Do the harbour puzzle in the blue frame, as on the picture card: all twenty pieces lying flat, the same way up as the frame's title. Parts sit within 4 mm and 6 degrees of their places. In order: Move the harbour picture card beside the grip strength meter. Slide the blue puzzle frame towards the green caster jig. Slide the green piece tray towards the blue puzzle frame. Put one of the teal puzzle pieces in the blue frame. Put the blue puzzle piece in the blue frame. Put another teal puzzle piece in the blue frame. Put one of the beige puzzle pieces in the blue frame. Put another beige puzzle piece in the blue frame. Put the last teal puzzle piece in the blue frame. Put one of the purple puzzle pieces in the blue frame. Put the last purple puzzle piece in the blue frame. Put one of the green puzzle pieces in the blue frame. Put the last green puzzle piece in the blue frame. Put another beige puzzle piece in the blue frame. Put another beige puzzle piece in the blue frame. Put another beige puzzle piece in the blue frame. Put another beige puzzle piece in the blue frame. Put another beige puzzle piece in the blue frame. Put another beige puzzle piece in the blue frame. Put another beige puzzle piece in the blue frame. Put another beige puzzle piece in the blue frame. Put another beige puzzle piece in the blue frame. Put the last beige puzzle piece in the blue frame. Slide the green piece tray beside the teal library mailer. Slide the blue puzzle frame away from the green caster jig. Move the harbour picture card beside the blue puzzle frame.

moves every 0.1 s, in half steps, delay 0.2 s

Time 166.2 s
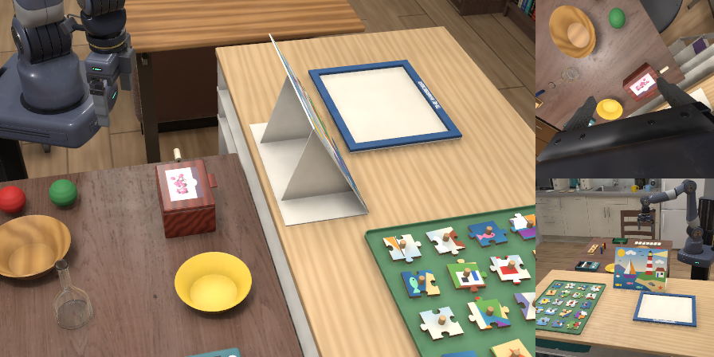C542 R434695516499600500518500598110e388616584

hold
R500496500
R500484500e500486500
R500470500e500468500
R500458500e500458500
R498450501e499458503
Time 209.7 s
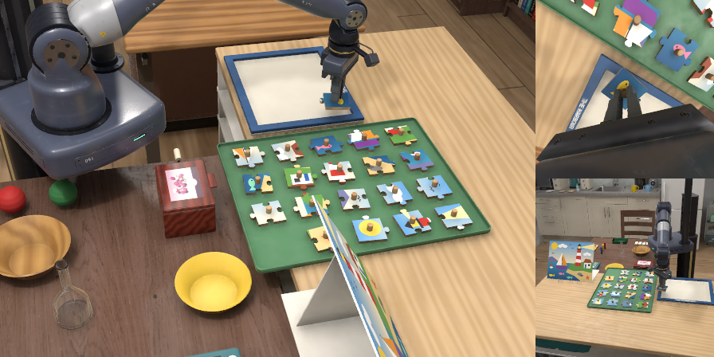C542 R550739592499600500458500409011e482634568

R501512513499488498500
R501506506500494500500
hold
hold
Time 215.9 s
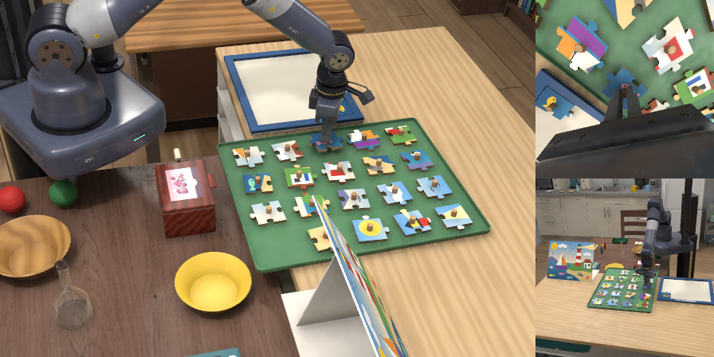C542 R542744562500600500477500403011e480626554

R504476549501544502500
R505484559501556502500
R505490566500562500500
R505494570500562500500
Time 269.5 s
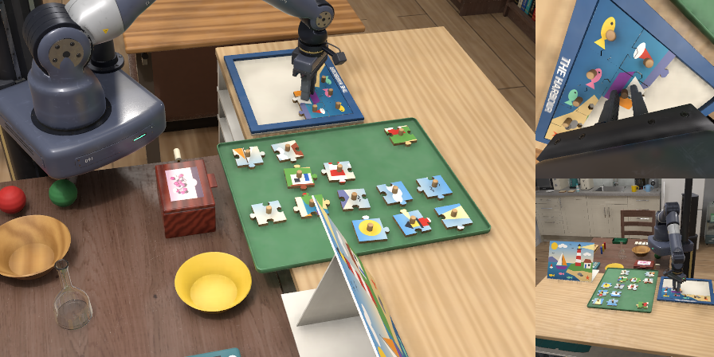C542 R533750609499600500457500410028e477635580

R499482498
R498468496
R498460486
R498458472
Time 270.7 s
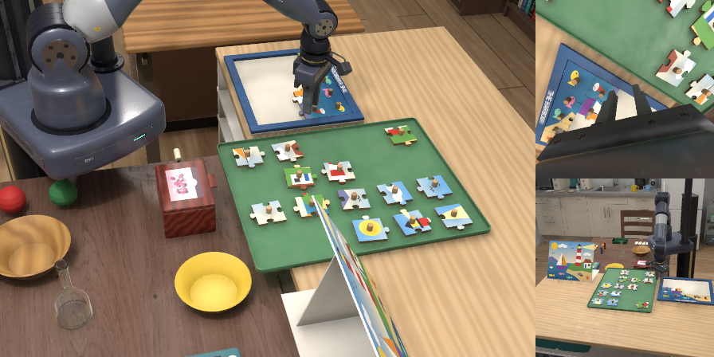C542 R533738574500600500456500410031e475619559

R498498384
R497500385
R497502387
R498504384
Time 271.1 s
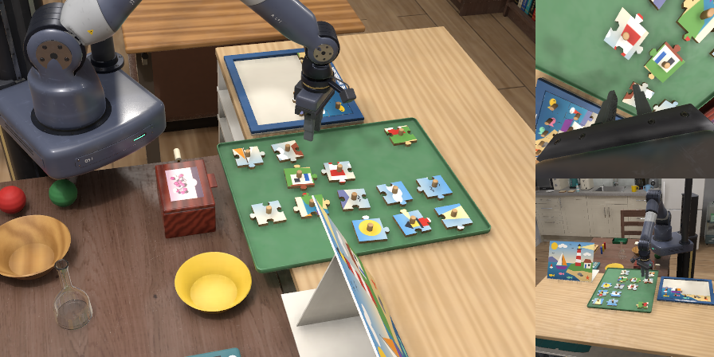C542 R533738551500600501455501411031e475617549

R498506384498502501500
R497510387
R498516402
R498520422
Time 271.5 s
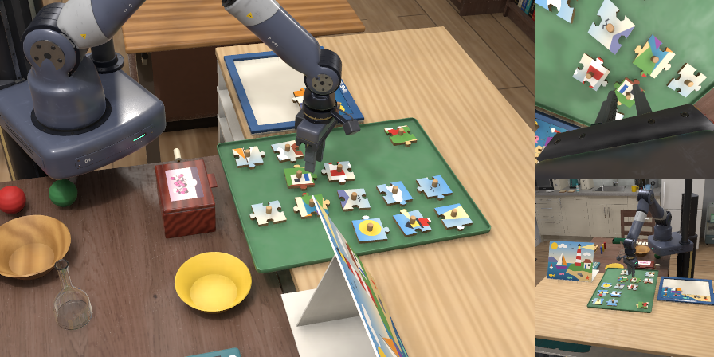C542 R532740523500600500455500411031e476618531

R498520446
R497518469
R498508486
hold
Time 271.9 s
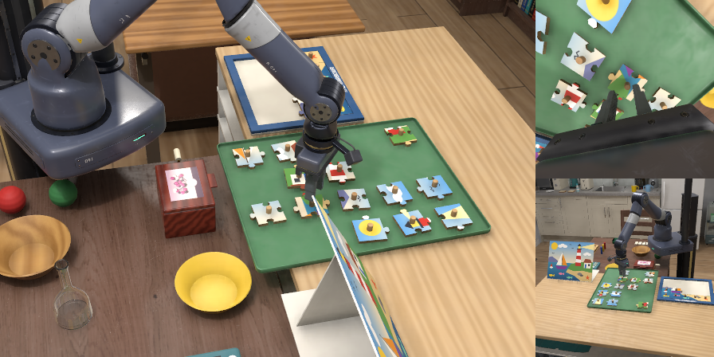C542 R532744511499600500455500411031e477622525

R498498501
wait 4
R496498502
hold
hold
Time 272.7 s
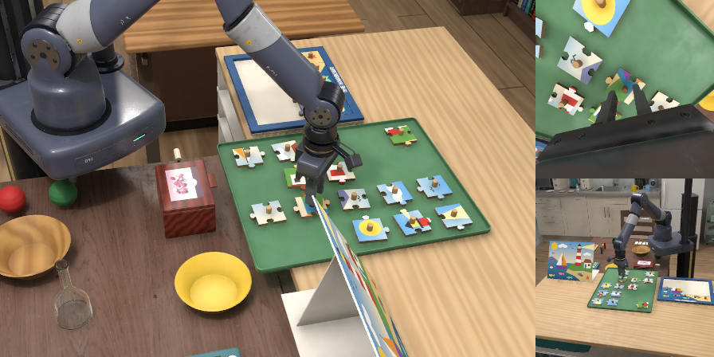C542 R532745510499600500455500411031e477623524

hold
R494510501500502500500
R490520502
R493522503
R498516501
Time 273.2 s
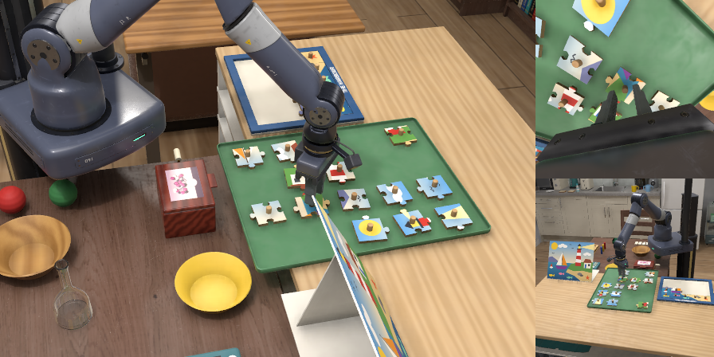C542 R532746510499600500454500411031e478623524

R500512500
R497506499
hold
hold
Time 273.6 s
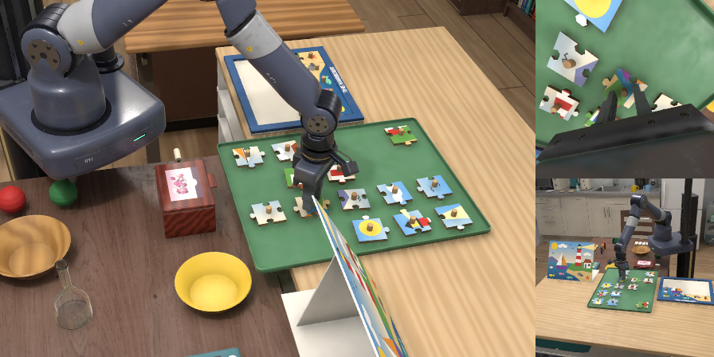C542 R531750511499600500454499411031e479626523

R498498501
hold
R498498501499500498470
hold
hold
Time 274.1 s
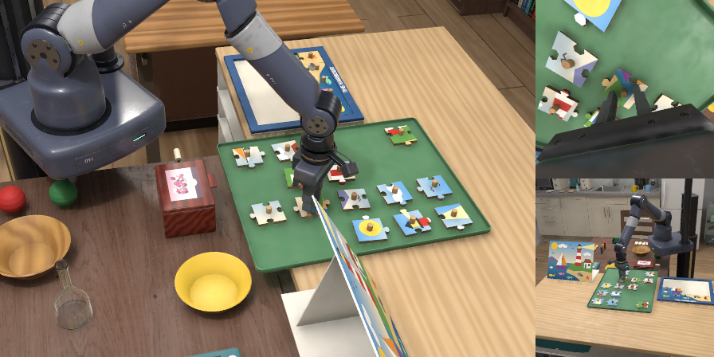C542 R531750511499600500454500411030e479626523

hold
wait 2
R497496499
R497484499
R498468501
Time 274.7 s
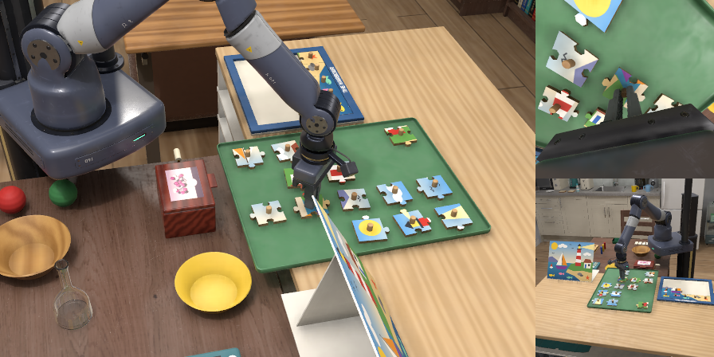C542 R531750511500600499454499411011e479625524

R497454512
R497446528
R496456550
R495470572
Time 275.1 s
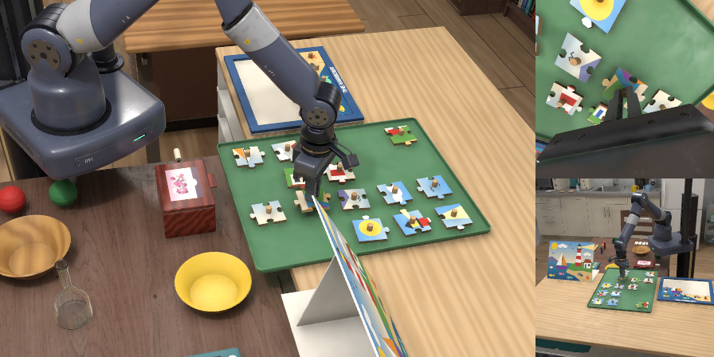C542 R531743512500600499454500411011e475619526

R494482595
R495488610503498501500
R495492614
R495494614
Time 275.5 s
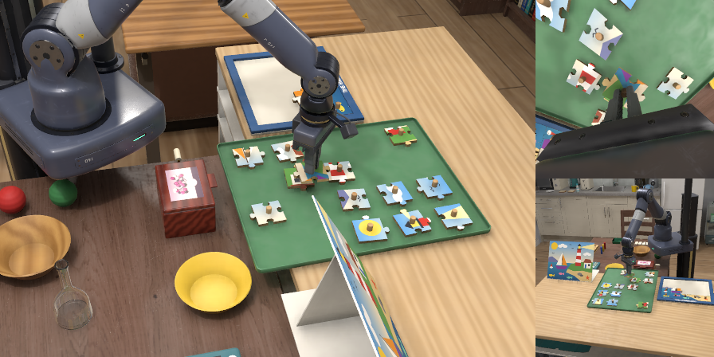C542 R531737527500600499454499411011e474616534

R495496616
R495496616
R495498616500498500500
R495498614
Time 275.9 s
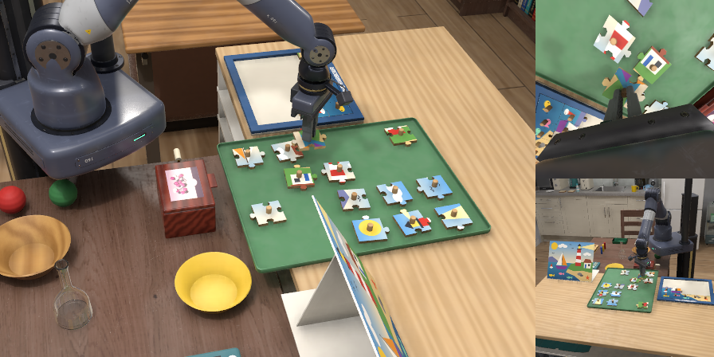C542 R531736552500600500455500411011e473615548

R495500614
R495500616
R495502616502498499500
R495504614
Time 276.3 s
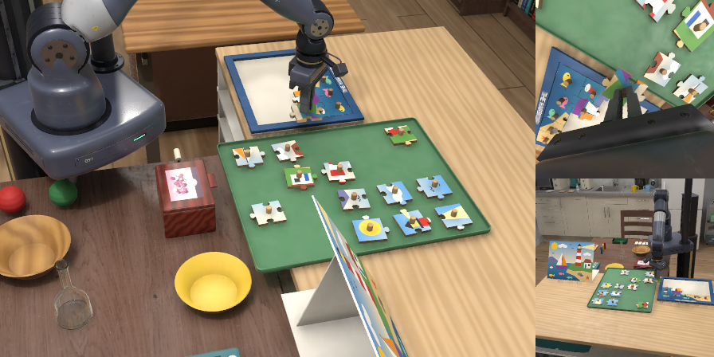C542 R530736578500600499455499411011e472617562

R495506614
R497510611
R496516598
R496518579
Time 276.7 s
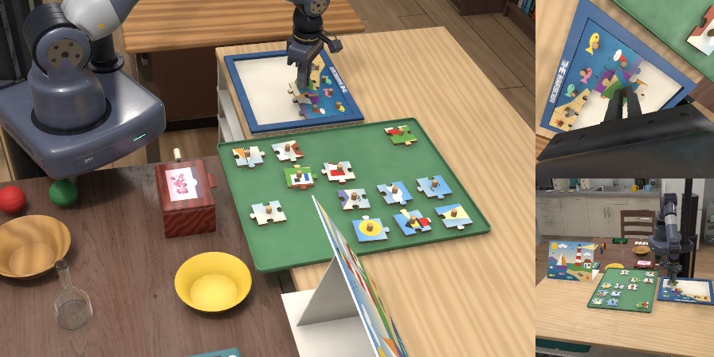C542 R530738607500600499456499410011e472625579

R496518550502498499500
R499516527
R499508513
R498504505
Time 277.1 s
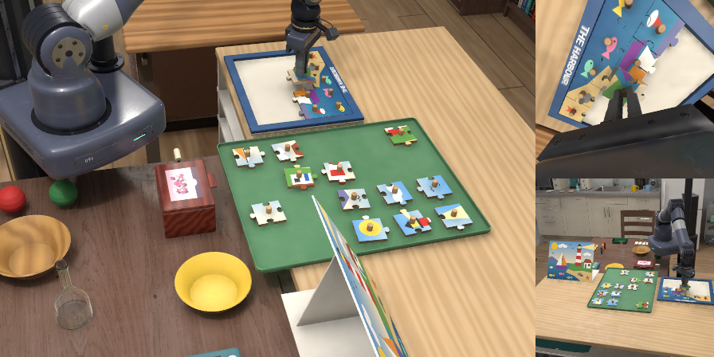C542 R529742622500600500457500410011e472632586

hold
hold
hold
hold
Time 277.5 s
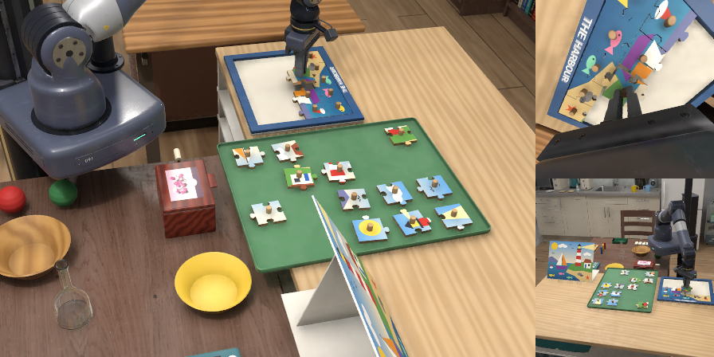C542 R529743624500600500457500410011e472633586

hold
R501498497
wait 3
R501512497
R501522497500502500500
R499520498
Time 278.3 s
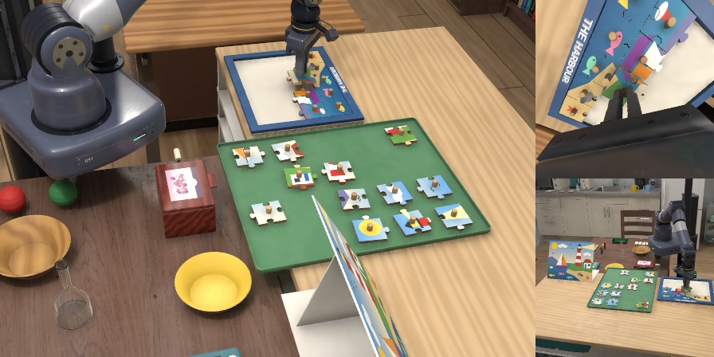C542 R530744623500600500457500410011e472634586

R499512498
R499510498
R499508498
R497512499
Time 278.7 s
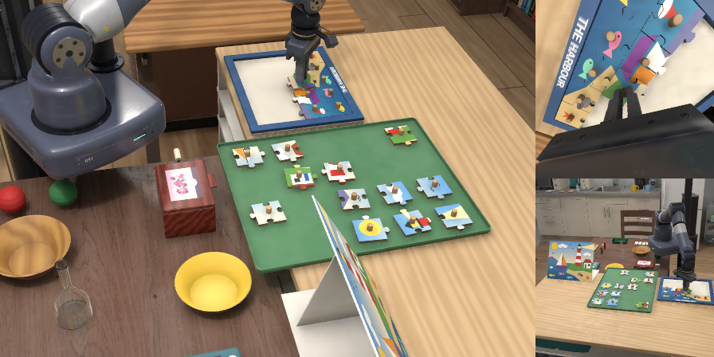C542 R530747623500600500456500410011e473636587

R497514499
R499508498
hold
hold
